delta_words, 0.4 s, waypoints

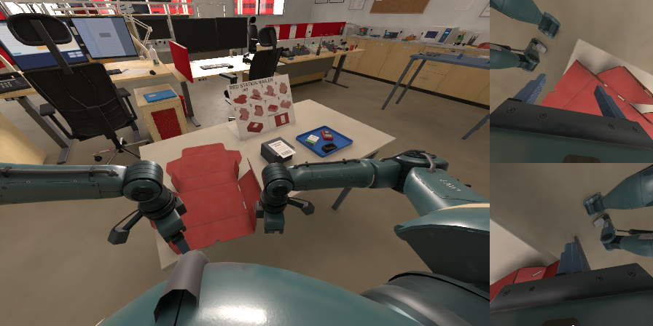R 76 487 228, 2 100 -7, -4 -7 -100, 0. L -184 441 192, 2 100 -4, -65 4 76, 93. Base. Head -16 43. Camera 549, 0 68 73, 100 0 0

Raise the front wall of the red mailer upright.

R left 35 down 12 near 8 tipnear 1 ccw 17 tipleft 1 L right 58 down 39 away 30 tipnear 1 cw 17 tipright 2 B500500500 E501500
